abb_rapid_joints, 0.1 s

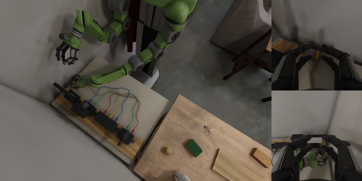R joints 0 -7 82 82 40 -118 130, 607 -198 344, 86 0 -50, 0 -100 0, 27, tips 18 -21 146, 18 21 146, -18 21 147, -18 -21 147. L joints -27 25 35 36 64 -63 51, 642 -254 52, 30 -82 -49, -94 -35 1, 26, tips 18 21 146, 18 -21 147, -18 -22 147, -18 21 146. Torso joints 619. Base. Camera 746 356 1007, -31 -17 -93, -56 83 4
T_ROB_R: MoveAbsJ [-0.2,-7.3,81.8,81.5,39.8,-118.5,130.2], vmax, fine, tool0;
T_ROB_R: g_MoveTo 26.7;
T_ROB_R: Set_thumb [18.4,-21.2,146.5];
T_ROB_R: Set_index [18.4,21.5,146.5];
T_ROB_R: Set_middle [-18.4,21.4,147.0];
T_ROB_R: Set_ring [-18.4,-21.0,146.6];
T_ROB_L: MoveAbsJ [-26.9,25.4,34.6,36.2,64.2,-63.5,51.0], vmax, fine, tool0;
T_ROB_L: g_MoveTo 26.0;
T_ROB_L: Set_thumb [18.4,20.8,146.4];
T_ROB_L: Set_index [18.4,-21.2,146.7];
T_ROB_L: Set_middle [-18.4,-21.6,146.7];
T_ROB_L: Set_ring [-18.4,21.1,146.3];
Set_torso [618.7];
Set_base [0.0,0.0,0.0];

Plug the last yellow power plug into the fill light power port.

T_ROB_R: MoveAbsJ [-0.2,-7.2,81.8,81.5,39.7,-118.4,130.2], vmax, fine, tool0;
T_ROB_R: g_MoveTo 26.2;
T_ROB_R: Set_middle [-18.4,21.6,146.9];
T_ROB_R: Set_ring [-18.4,-21.6,146.6];
T_ROB_L: MoveAbsJ [-27.9,23.4,35.9,37.2,60.5,-60.4,53.8], vmax, fine, tool0;
T_ROB_L: g_MoveTo 25.9;
T_ROB_L: Set_thumb [18.4,20.9,146.3];
T_ROB_L: Set_index [18.4,-21.3,146.7];
T_ROB_L: Set_middle [-18.4,-21.5,146.8];
T_ROB_L: Set_ring [-18.4,20.8,146.3];
